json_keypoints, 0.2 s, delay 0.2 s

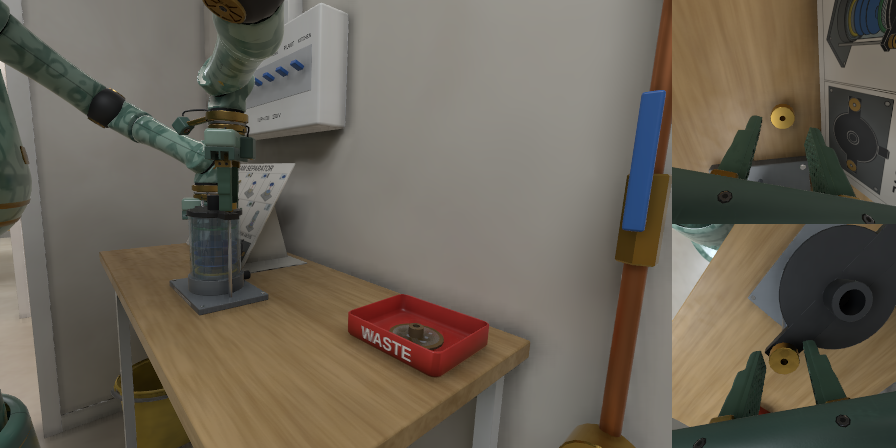R 413 -68 185, 0 0 -100, 58 82 0, 37. L 454 162 56, 0 -1 -100, 94 -34 0, 42. Base. Camera 177 -655 240, 63 77 -14, 78 -63 3
{"right": {"points": [412.7, -67.6, 305.4, 396.6, -91.0, 185.4, 429.6, -44.4, 185.5]}, "left": {"points": [454.5, 163.1, 176.1, 483.7, 151.4, 56.2, 425.2, 172.5, 56.0]}, "base": [0.0, 0.0, 0.000]}

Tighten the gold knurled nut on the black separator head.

{"right": {"points": [412.8, -68.3, 304.4, 421.7, -95.2, 184.4, 404.2, -40.9, 184.5]}, "left": {"points": [454.4, 163.0, 176.0, 483.6, 151.3, 56.1, 425.1, 172.4, 55.9]}, "base": [0.2, -0.2, 0.000]}
